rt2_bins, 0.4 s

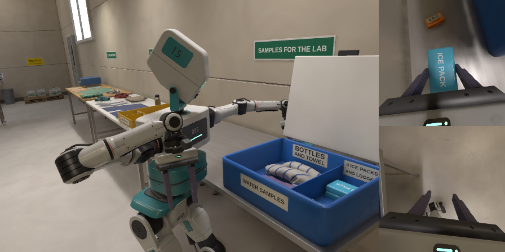R 309 -313 212, 18 -11 -98, -54 -84 0, 69. L 391 746 63, 43 -13 -89, -41 -91 -6, 86. Base. Camera 799 -906 687, -58 77 -28, 81 58 -7

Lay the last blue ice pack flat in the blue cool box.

0 128 128 128 128 128 128 117 78 125 167 126 120 134 99 128 128 128
